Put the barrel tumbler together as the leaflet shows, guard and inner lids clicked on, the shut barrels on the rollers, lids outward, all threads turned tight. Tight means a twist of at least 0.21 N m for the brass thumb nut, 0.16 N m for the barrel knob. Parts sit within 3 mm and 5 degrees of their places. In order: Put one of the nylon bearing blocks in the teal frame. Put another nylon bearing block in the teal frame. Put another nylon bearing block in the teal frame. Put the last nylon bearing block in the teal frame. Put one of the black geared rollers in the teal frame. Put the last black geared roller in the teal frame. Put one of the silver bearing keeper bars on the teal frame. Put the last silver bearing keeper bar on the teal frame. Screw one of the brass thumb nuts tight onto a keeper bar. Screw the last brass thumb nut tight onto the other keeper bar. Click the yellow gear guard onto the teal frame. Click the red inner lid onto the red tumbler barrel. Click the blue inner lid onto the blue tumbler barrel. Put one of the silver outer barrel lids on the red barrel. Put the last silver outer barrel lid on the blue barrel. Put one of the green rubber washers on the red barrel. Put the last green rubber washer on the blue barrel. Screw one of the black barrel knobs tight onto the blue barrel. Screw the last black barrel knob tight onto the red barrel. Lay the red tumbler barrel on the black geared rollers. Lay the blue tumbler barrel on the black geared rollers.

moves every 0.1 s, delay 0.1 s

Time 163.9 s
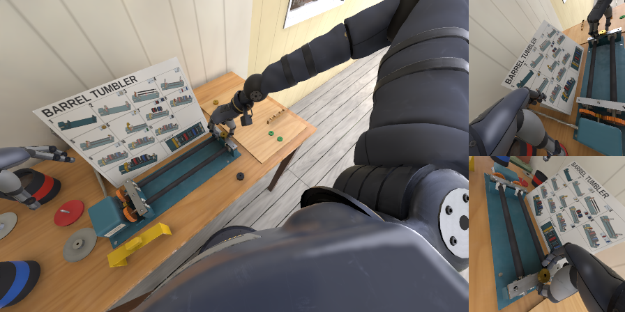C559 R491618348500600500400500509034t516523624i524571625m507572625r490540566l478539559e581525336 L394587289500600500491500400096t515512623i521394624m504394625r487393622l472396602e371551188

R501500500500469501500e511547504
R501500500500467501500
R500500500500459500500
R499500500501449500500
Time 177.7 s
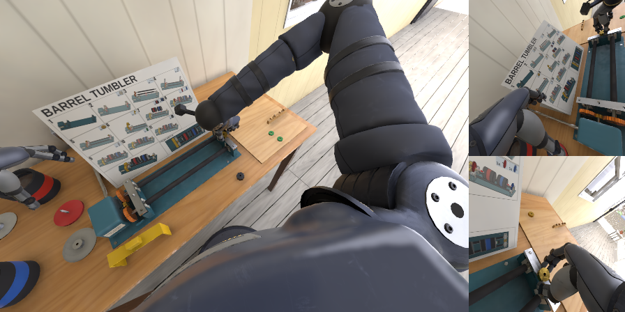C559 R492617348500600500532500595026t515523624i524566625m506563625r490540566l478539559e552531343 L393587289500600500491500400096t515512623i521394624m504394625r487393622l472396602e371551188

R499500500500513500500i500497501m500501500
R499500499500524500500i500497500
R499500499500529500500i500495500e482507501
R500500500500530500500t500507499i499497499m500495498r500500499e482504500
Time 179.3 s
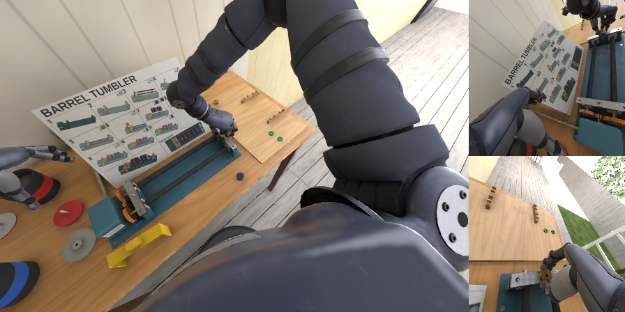C559 R492617349501600501599499512019t509528623i524559624m507566627r491541558l479541553e524517333 L393587288500600500491500400096t515512623i521394624m504394625r487393622l472396602e371551188

R500500497499502501500t514525491i498492497m498479490r499501499
hold
Rt513522493m498481491
R500499498t506511498i499496499m498491497
Rt499500500i500500499m499500500
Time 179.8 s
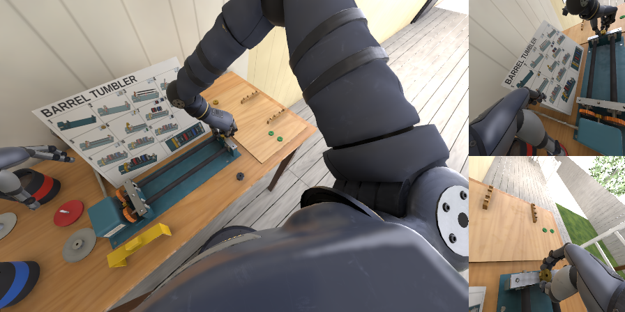C559 R492617349500600501600500510020t511528623i524559624m508566627r490541557l478541551e522516333 L393587288500600500491500400096t515512623i521394624m504394625r487393622l472396602e371551188

Rt499498500i500501500m499502500
Rt499497500i500503500m500503500
Rt500496500i500503500m500504500
Rt502492500i500510500m500509499r500499502l500499502
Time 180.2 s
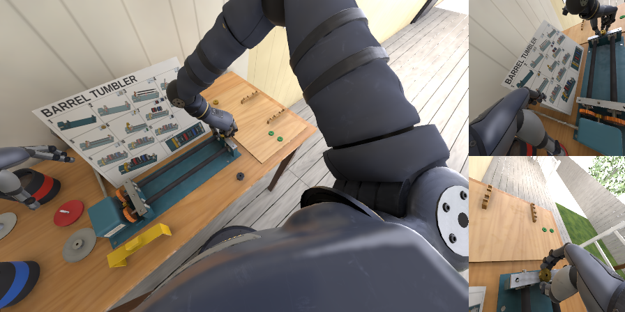C559 R492617349500600500600500509024t509526623i525562625m508568627r490541557l478541551e523516333 L393587288500600500491500400096t515512623i521394624m504394625r487393622l472396602e371551188

Rt504494501i500512501m499506499r500499504l500499503
Rt504497501i499510501m499503499
Ri499504500r500500506l501499505
Rt502500500i499500500
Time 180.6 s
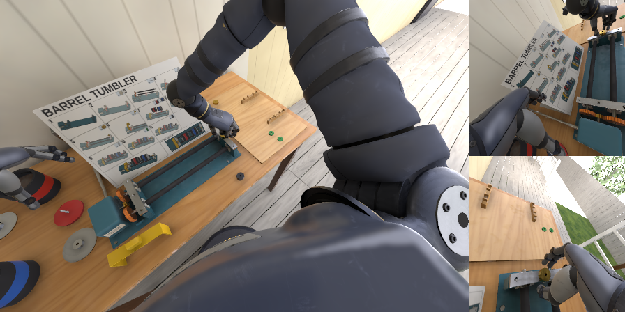C559 R492617349500600500600500509041t513519624i525574625m507575626r490540560l478540554e523516333 L393587289500600500491500400096t515512623i521394624m504394625r487393622l472396602e371551188

Rr500500504l501499504
Rr500500502l500500502
R500499500
R500498500r500500501l500500501
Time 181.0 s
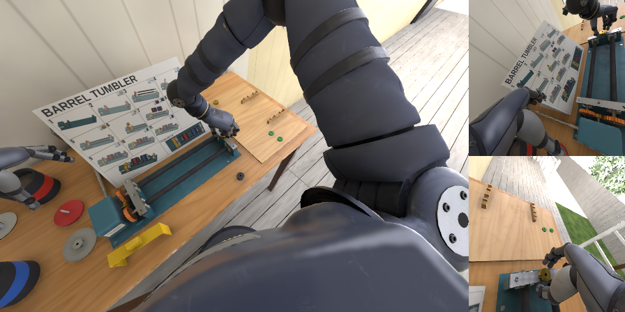C559 R492617349500600500600500509041t514519624i524574625m507575626r490540565l479539559e523516333 L393587289500600500491500400096t515512623i521394624m504394625r487393622l472396602e371551188

R501489500e508497502
R501477500499499500500e518495504
R499476509494492505500e530500509
R498485521488483511500e540508514
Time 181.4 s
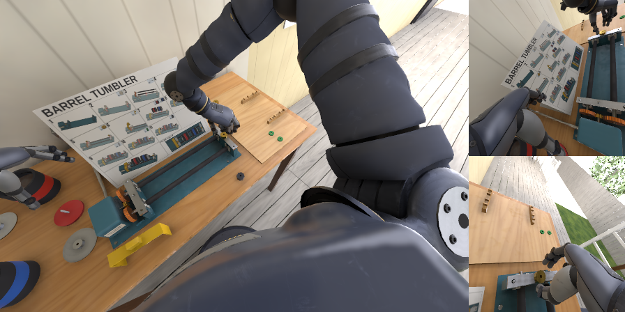C559 R492611349499600498599501511041t514519624i524574625m507575626r490540566l478539560e527515334 L394587289500600500491500400096t515512623i521394624m504394625r487393622l472396602e371551188

R498494528486477514500e544517517
R497499530486474515500e543527517
R496502530488474516500e536525512
R496503530491473516500e528519507
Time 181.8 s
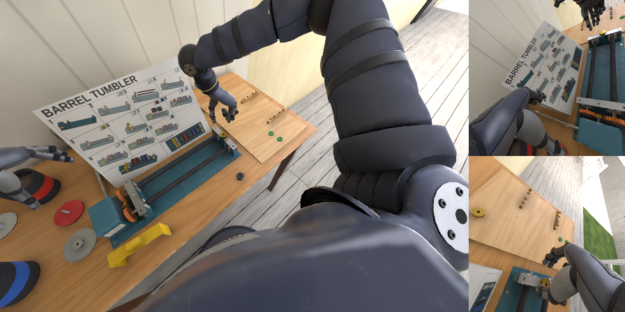C559 R490608360483595474587527542041t514519624i524574625m507575626r490540566l478539560e544522341 L393587289500600500491500400096t515512623i521394624m504394625r487393622l472396602e371551188

R494504529493472515500
R494505529495472515500
R494505530498471515500
R494505530501470514500
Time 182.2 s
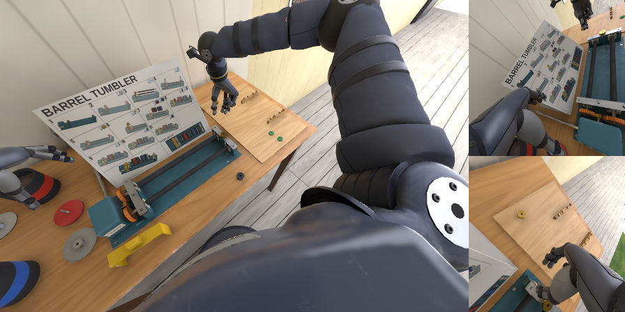C559 R488609372477587456554549568041t515519624i524574625m507575626r490540566l478539560e554530343 L393587289500600500491500400096t515512623i521394624m504394625r487393622l472396602e371551188

R493506530504470513500
R492506529507470513500e505513502
R492507529509471511500
R492507529511471510500
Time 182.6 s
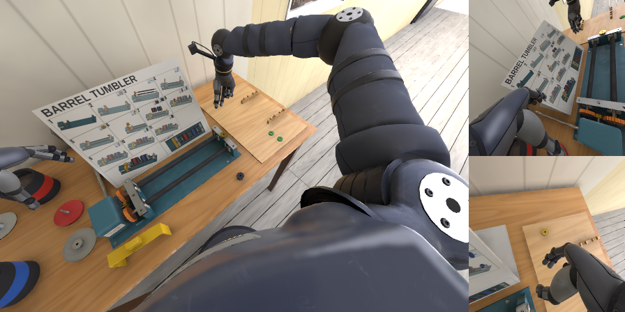C559 R485612385482586452509550586041t515519624i524574625m507575626r490540566l478539560e558538344 L393587289500600500491500400096t515512623i521394624m504394625r487393622l472396602e371551188

R492507528514471509500
R492508528516472507500
R492509528518473505500
R491509527520474503500
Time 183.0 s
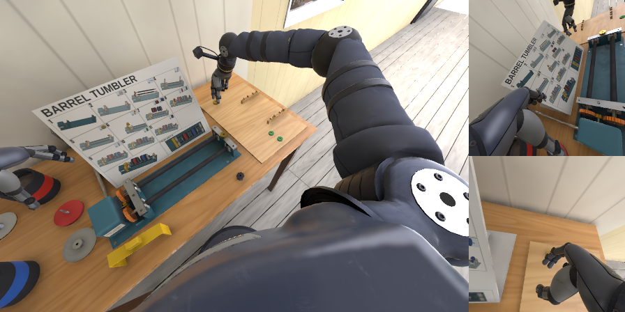C559 R482615399491593465466530589041t515519624i524574625m507575626r490540566l478539560e558545345 L393587289500600500491500400096t515512623i521394624m504394625r487393622l472396602e371551188

R491511526522475501500e493512502
R491514526523477499500e491512501
R493514519518483499500e492510501
R495510509510491499500e494507501
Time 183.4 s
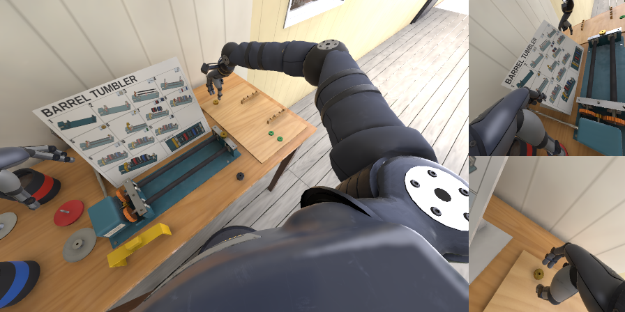C559 R480621411499600494435504576041t515519624i524574625m507575626r490540566l478539560e555551346 L393587289500600500491500400096t515512623i521394624m504394625r487393622l472396602e371551188

R497505503
R498502500502499500500
R499501500
hold
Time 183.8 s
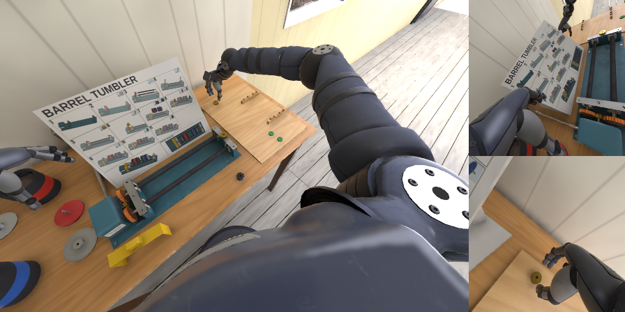C559 R479623413500600500431500573041t515519624i524574625m507575626r490540566l478539560e554553346 L393588289500600500491500400096t515512623i521394624m504394625r487393622l472396602e371551188

hold
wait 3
R499500499
hold
hold
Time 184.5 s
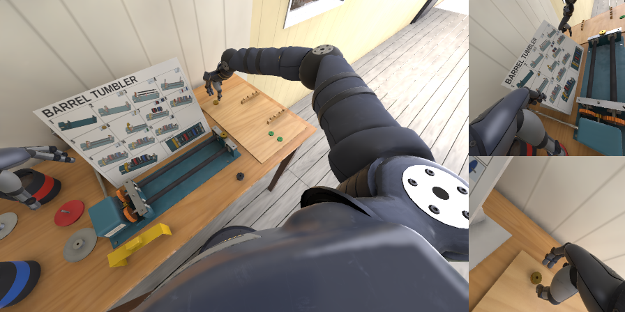C559 R479623413500600500431500573041t515519624i524574625m507575626r490540566l478539560e554553346 L393588289500600500491500400096t515512623i521394624m504394625r487393622l472396602e371551188

R499512499
R499523499
R500522499
R500514500
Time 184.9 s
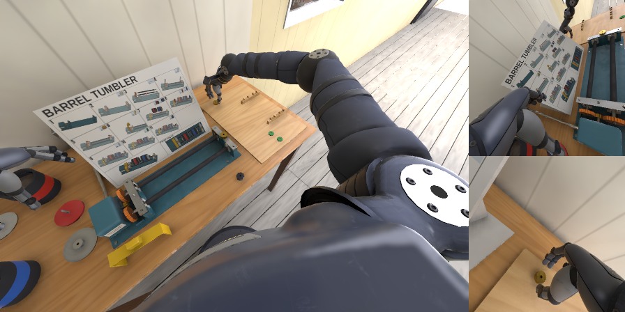C559 R478628413500600500431500573041t515519624i524574625m507575626r490540566l478539560e553556346 L393588289500600500491500400096t515512623i521394624m504394625r487393622l472396602e371551188

R500507500
R500503500
Rm500499500
hold
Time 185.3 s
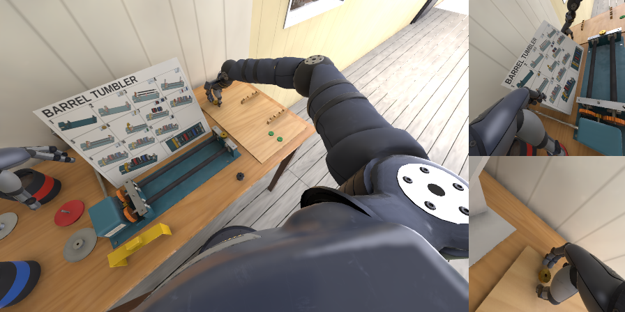C559 R478632413500600500431500573041t515519624i524574625m507575626r490540566l478539560e552559345 L393588289500600500491500400096t515512623i521394624m504394625r487393622l472396602e371551188

Rm499499500
hold
Rt501504500i500496500m500495500
Ri500495500
Rt500504500i500495500m500495500
Rt500504500i500495500m500495500
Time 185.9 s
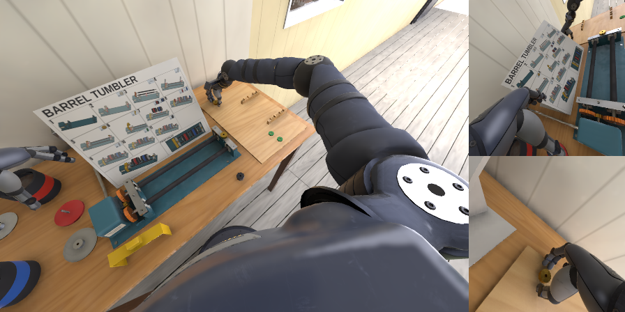C559 R478632413500600500431500573035t515521624i524571625m506571625r490540566l478539560e552559345 L393588289500600500491500400096t515512623i521394624m504394625r487393622l472396602e371551188

Rt500504500i500495500m500495500
Rt500504500i500495500m500495500
Rt500504500i500494500m500495500
Rt500505500i500494500m500495500
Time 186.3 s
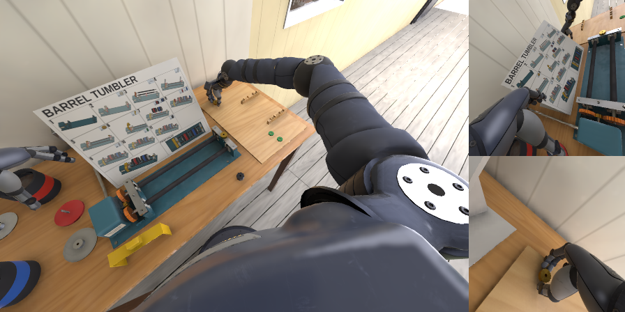C559 R478632413500600500431500573026t515524624i524566626m506565625r490540566l478539560e552559345 L393588289500600500491500400096t515512623i521394624m504394625r487393622l472396602e371551188

Rt500499500i500494500m500499500
R501502500t500499500
Rt500508498i499497499m500496498r500500499l500500499
Rt501517496i499495498m500493497r500500497l501500497
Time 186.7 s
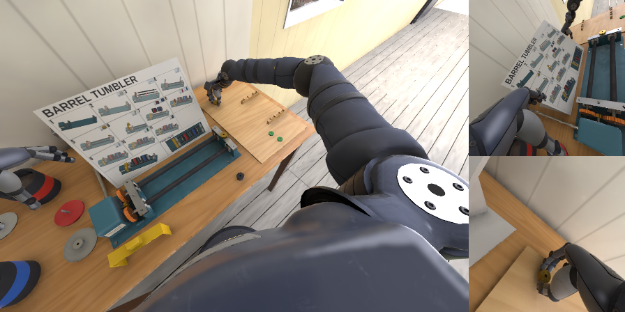C559 R478632413500600500431500573023t515524625i524561626m506564626r490540566l478539560e552559345 L393588289500600500491500400096t515512623i521394624m504394625r487393622l472396602e371551188

Rt502521495i498492497m499491497
Rt502519495m499491496r500500497l501501497
Rm499490496r500500497l501500497
Rt501517495l500500498
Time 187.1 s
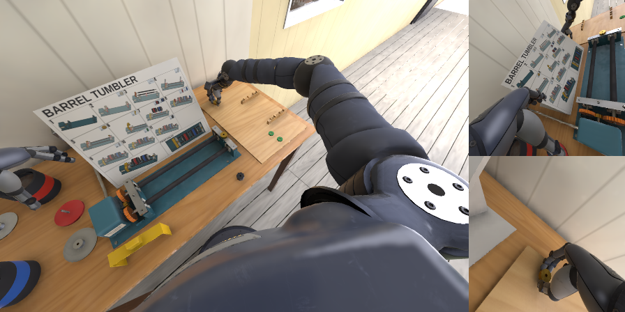C559 R478632413500600500431500573019t515528624i523561626m506563626r490540563l479539557e552559345 L393588289500600500491500400096t515512623i521394624m504394625r487393622l472396602e371551188

Rm500490496r500500497l500500498
R500500500
R500491500r500501497l500501498
R502479498t500514496m500491497l500501498
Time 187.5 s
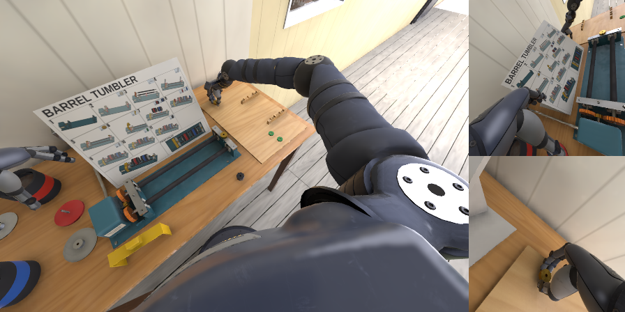C559 R478632413500600500431500573019t515528624i523561626m506563625r490540559l479540554e552559345 L393588289500600500491500400096t515512623i521394624m504394625r487393622l472396602e371551188

R510469489500499500500t500512497i499494498m500492497r500501498l500501498e522477501
R519466478500497500500r500501498e538473498
R525467471500496500500t500513497l500501499e545474493
R528470467499496501500t500515496i499493498m500491497r500501499e546478490
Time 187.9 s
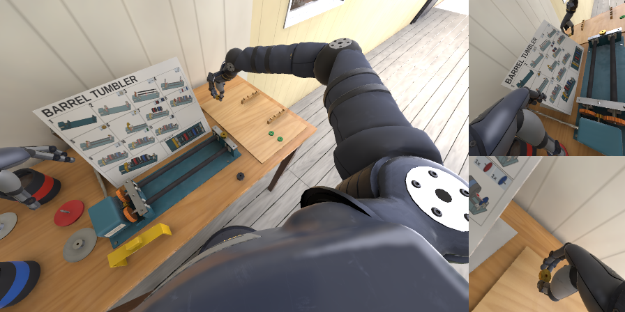C559 R484619406500600501429500571020t515527624i523561625m506563626r490541557l478541552e562551345 L394588289500600500491500400096t515512623i521394624m504394625r487393622l472396602e371551188

R529474466499496500500t501517495i499492497m500490496r500502499e545484487
R529474466499495500500t501518495e544486484
R529475465499495500500e541487482
R530476464499496500500
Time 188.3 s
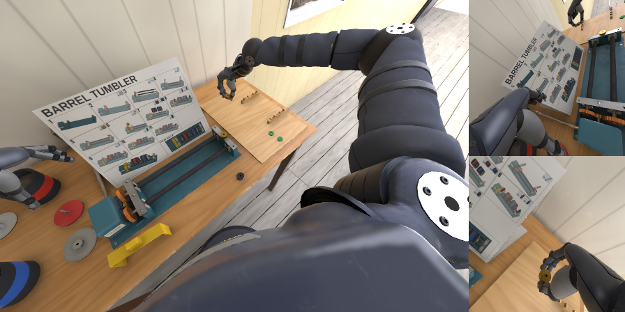C559 R496607392499600500425499566019t515527624i524560625m506563626r490543556l478542551e582542339 L393587289500600500491500400096t515512623i521394624m504394625r487393622l472396602e371551188

R531477464499496499500
R530477464499495500500
R530478464499495500500
R531479464499495499500
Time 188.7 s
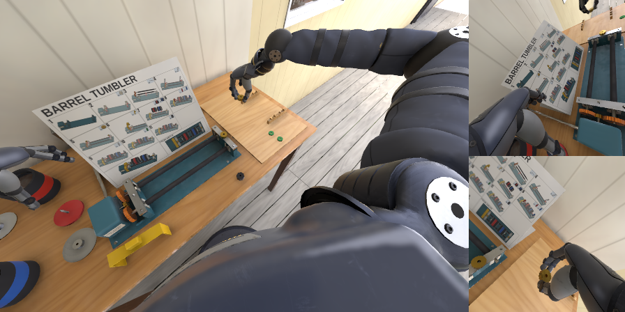C559 R509597376499600500421499561019t515527624i524560625m506563626r490543556l478542551e599540329 L393587289500600500491500400096t515512623i521394624m504394625r487393622l472396602e371551188

R531479464499495499500
R531481463499495500500
R531486463499495500500
R529492465499495500500
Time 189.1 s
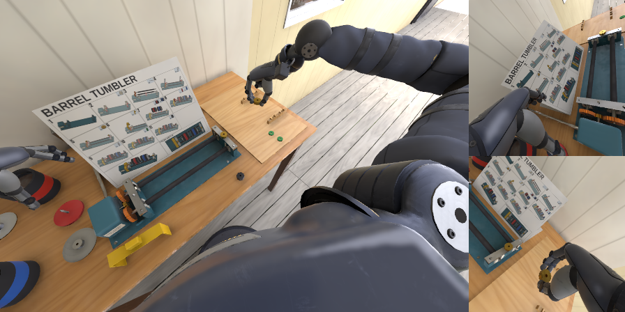C559 R523589360499600500417499555019t515527624i524560625m506563626r490543556l478542551e614543315 L393587289500600500491500400096t515512623i521394624m504394625r487393622l472396602e371551188

R518496478
R506499493
Rt501515496i499494498m499491496
Rt501513497i499496499m500492497
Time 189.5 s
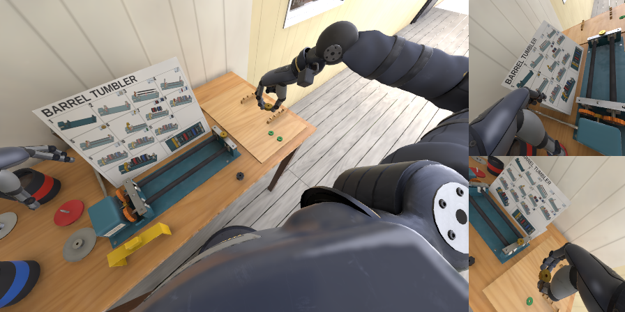C559 R529587352499600500415499553019t515527624i524560625m506563626r490543556l478542551e621548306 L393587289500600500491500400096t515512623i521394624m504394625r487393622l472396602e371551188

hold
hold
R502499499
hold
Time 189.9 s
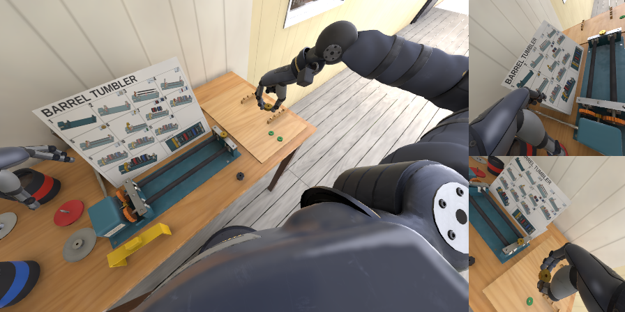C559 R529587352500600500415500552020t515527624i524561625m507563626r490543556l478542551e621548306 L393587289500600500491500400096t515512623i521394624m504394625r487393622l472396602e371551188

hold
hold
hold
B500500503
B500500509
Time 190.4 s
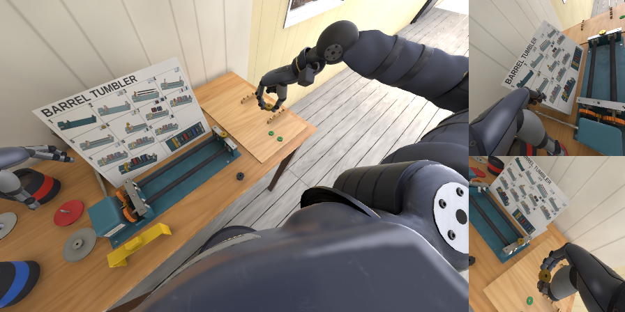C559 R529587352500600500415500552020t515527624i524561625m507563626r490543556l478542551e622548305 L393587289500600500491500400096t515512623i521394624m504394625r487393622l472396602e371551188

B500500516
B500500522
L499500499 B500500528
B500500534
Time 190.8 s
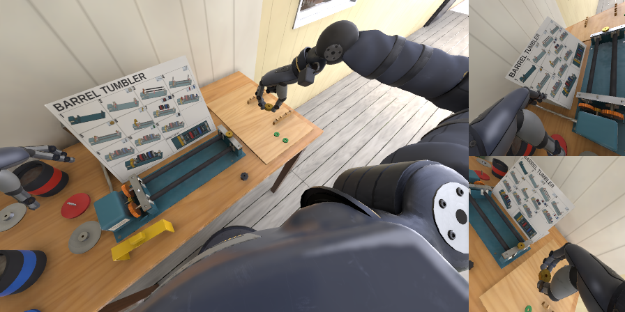C559 R529587352500600499415500552020t515527624i524561625m507563626r490543556l478542551e623548304 L393587289500600500491500400096t515512623i521394624m504394625r487393622l472396602e370551189

R499500500 B500500540
B500500546
B500500551
L500500499500499500500 B500500555
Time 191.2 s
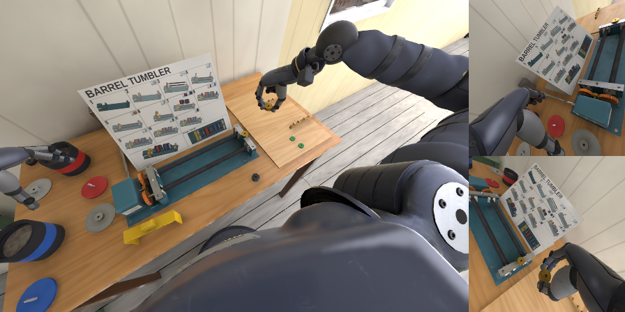C559 R529587352500600499415500552020t515527624i524561625m507563626r490543556l478542551e623548303 L393587288500600500491500400096t515512623i521394624m504394625r487393622l472396602e370551190

L500500499 B500500560
B500500565
B500500569
R499499500 L499500499 B500500572
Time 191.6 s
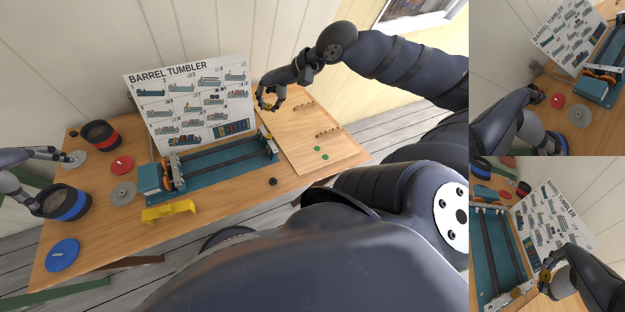C559 R529587352500600499415500552020t515527624i524561625m507563626r490543556l478542551e624548302 L393587288500600500492500400096t515512623i521394624m504394625r487393622l472396602e370551191

B500500575
B500500578
B500500580
B500500582
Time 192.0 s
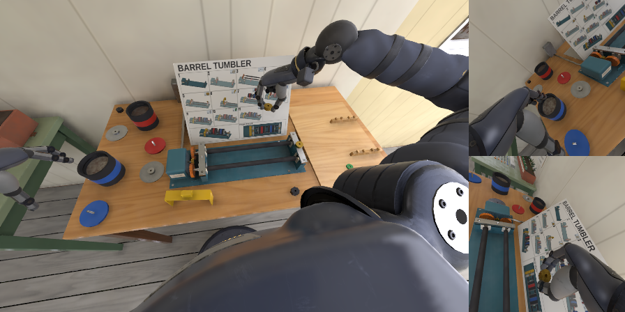C559 R529587352500600499415500552020t515527624i524561625m507563626r490543556l478542551e624548302 L393587288500600500492500400096t515512623i521394624m504394625r487393622l472396602e370551191

B500500583
B500500584
B500500585
B500500585
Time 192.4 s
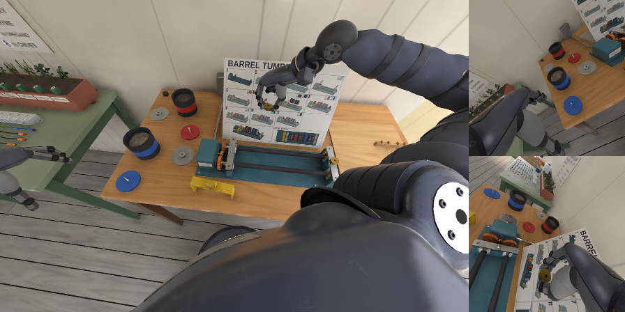C559 R529587352500600499415500552020t515527624i524561625m507563626r490543556l478542551e624548302 L393587288500600500492500400096t515512623i521394624m504394625r487393622l472396602e370551192

B499500584
B499500583
R500500499501499500500 B500500581
B500500579
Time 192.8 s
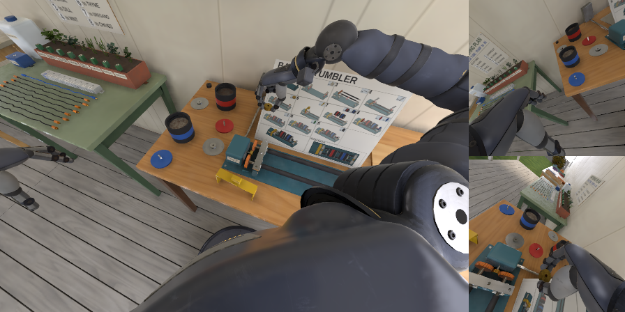C559 R529587353500600500415500552020t515527624i524561625m507563626r490543556l478542551e624548302 L393587288500600500492500400096t515512623i521394624m504394625r487393622l472396602e370551192

R500500500500500500500 B500500576
B500500574
B500500570
B500500566
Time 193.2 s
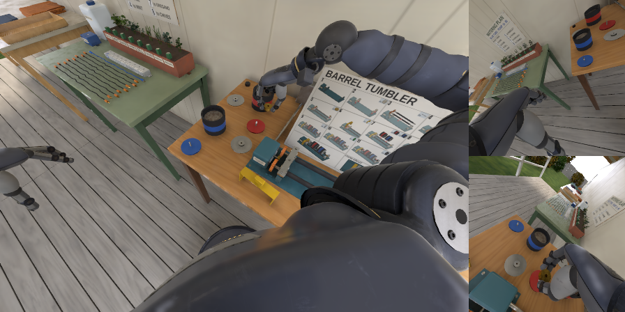C559 R529587352500600500415500552020t515527624i524561625m507563626r490543556l478542551e624548303 L393587288500600500492500400096t515512623i521394624m504394625r487393622l472396602e370551191

R501500500 B500500562
B500500557
B500500552
L501500500 B500500547
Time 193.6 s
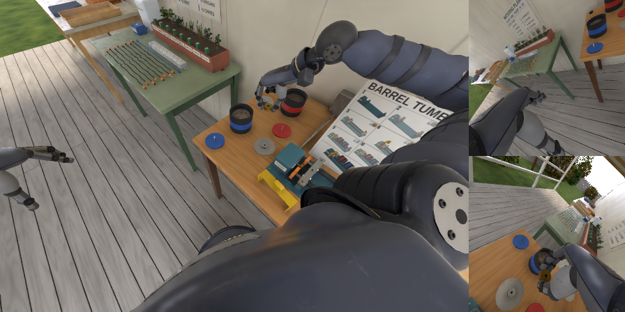C559 R529587352500600500415500552020t515527624i524561625m507563626r490543556l478542551e623548303 L393587288500600500492500400096t515512623i521394624m504394625r487393622l472396602e371551190

B500500542
B500500536
R501499500 L500500501 B500500530
B500500524
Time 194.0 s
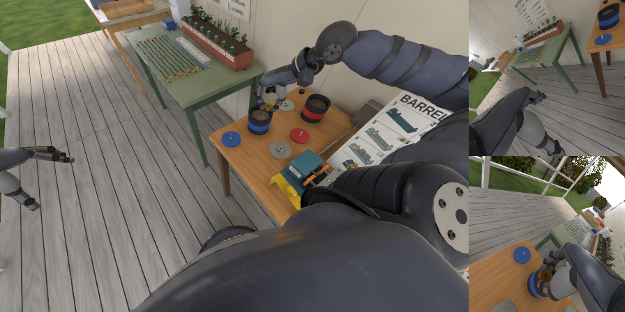C559 R529587352500600500415500552020t515527624i524561625m507563626r490543556l478542551e623548304 L393587288500600500492500400096t515512623i521394624m504394625r487393622l472396602e371551189

R501500500 B500500518
R501500500 L501499501 B500500511
B500500505
B506500501
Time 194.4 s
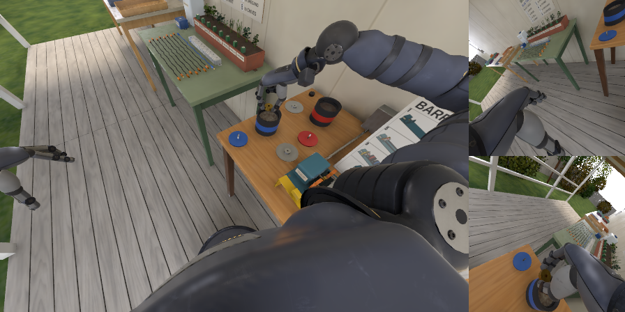C559 R529587352500600500415500552020t515527624i524561625m507563626r490543556l478542551e622548305 L394587289500600500492500400096t515512623i521394624m504394625r487393622l472396602e371551188

B519500500
L499501502500501500500 B533500500
B545500500
B554500500
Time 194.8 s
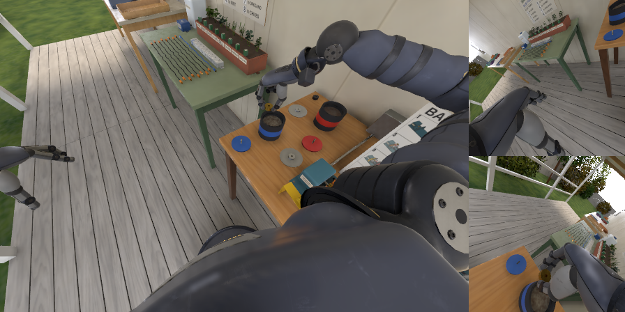C558 R529587353499600500415499552020t515527624i524561625m507563626r490543556l478542551e622548304 L393587289500600501491501400096t515512623i521394624m504394625r487393622l472396602e371551187

B558500500
B556500501
B550500501
R501499498 B541500501
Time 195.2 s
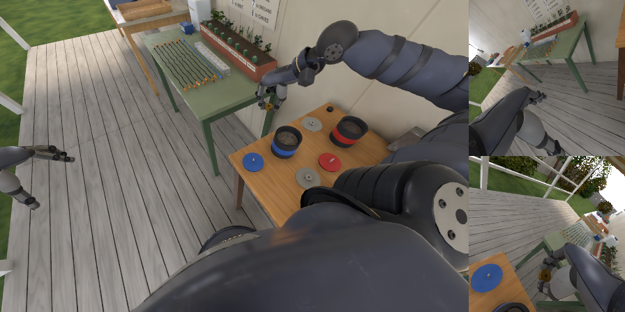C559 R530587352500600500415500552020t515527624i524561625m507563626r490543556l478542551e623548302 L394587288500600500491500400096t515512623i521394624m504394625r487393622l472396602e372551185

B529500500
B514500500
B503500497
B499500492
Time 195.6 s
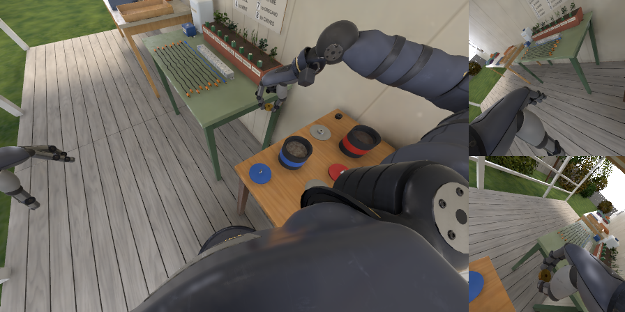C559 R530588352500600499415500552020t515527624i524561625m507563626r490543556l478542551e622548304 L394588288500600500491500400096t515512623i521394624m504394625r487393622l472396602e371551187

B499500484
B499500477
R500501502500501500500 B500500470
B500500463
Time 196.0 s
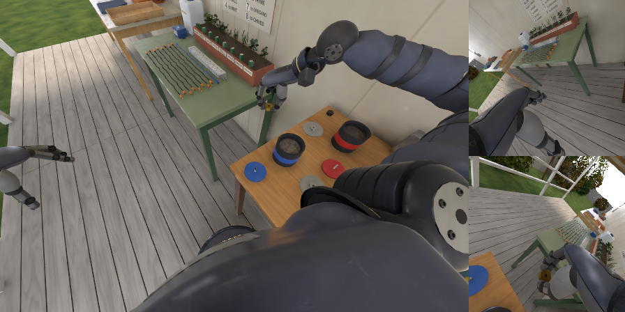C559 R530587352500600500415500552020t515527624i524561625m507563626r490543556l478542551e621548306 L394587289500600500491500400096t515512623i521394624m504394625r487393622l472396602e371551186

B500500457
L501500500 B500500451
R501500500 L501500501 B500500446
B500500440
